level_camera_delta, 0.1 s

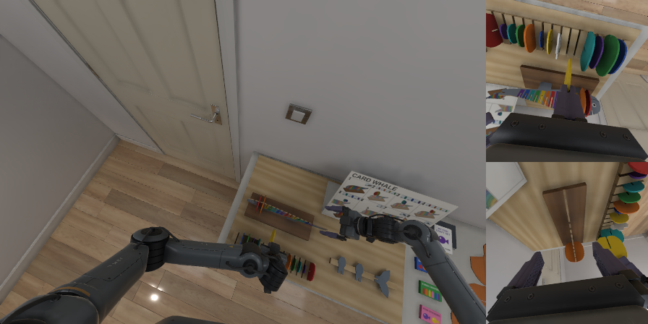R 344 817 86, -57 79 23, -36 0 -93, 94. L 111 834 -14, 12 94 32, -93 0 36, 3. Base. Camera 1040, 0 92 39, 100 0 0

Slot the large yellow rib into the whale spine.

R500500500 L501466540500500500497 B500500500
